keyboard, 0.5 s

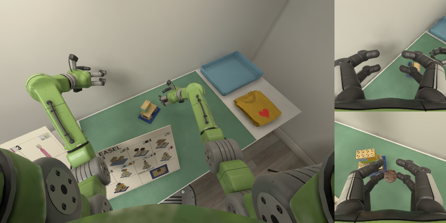R -20 725 519, -59 70 41, 58 1 82, 25, tips 19 -20 146, 18 21 146, -18 22 147, -18 -21 146. L -321 508 488, 21 58 79, 96 1 -26, 43, tips 18 30 131, 18 -29 130, -18 -29 131, -18 29 130. Base. Head 0 60. Camera 866, 0 87 50, 100 0 0

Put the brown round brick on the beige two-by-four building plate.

R> a99 r15 s22 i1 q5 j1 middle 0 -1 1 ring 0 1 1
